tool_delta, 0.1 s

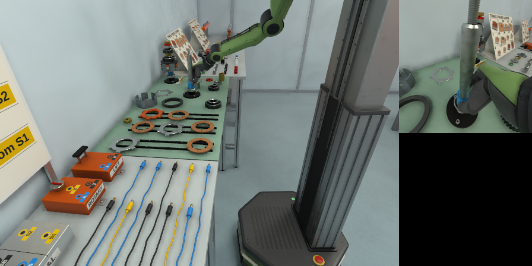R -63 428 1274, -43 88 -19, -39 1 92, 19, tips 15 23 124, 15 70 126, 6 45 63, -10 43 56. Base. Camera 1303, -2 51 86, 100 4 0

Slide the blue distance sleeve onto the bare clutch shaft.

R500500500500500500504t500496500i500504500m500500500r500500500 B500500500
